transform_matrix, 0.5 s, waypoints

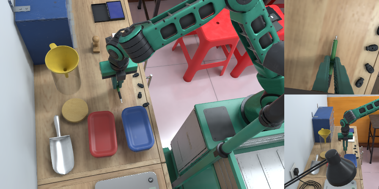R 464 521 32, 4 0 -100, 9 -100 1, 11. Camera -48 634 997, 42 -19 -89, -20 -97 12
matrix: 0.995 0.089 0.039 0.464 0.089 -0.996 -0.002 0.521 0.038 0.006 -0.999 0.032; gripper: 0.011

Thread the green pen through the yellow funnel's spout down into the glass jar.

matrix: 0.971 -0.236 0.046 0.438 -0.235 -0.972 -0.020 0.517 0.049 0.008 -0.999 0.027; gripper: 0.000
